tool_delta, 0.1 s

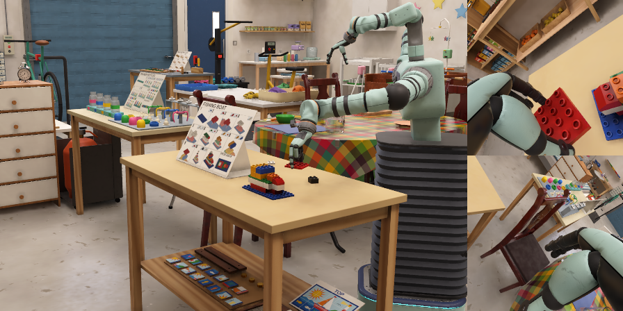R 503 129 2770, 0 100 0, -80 0 60, 81, tips 13 -10 103, 18 89 104, 3 90 105. L 221 438 1914, 1 100 0, 52 0 85, 40, tips 12 -3 105, 13 -73 106, 5 -38 53. Base. Camera 563, 0 21 98, 100 0 0

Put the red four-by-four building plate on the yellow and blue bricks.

R500499500t500500500i500500500 L552512500501501518485t502481500i501518499m500500500 B500500500
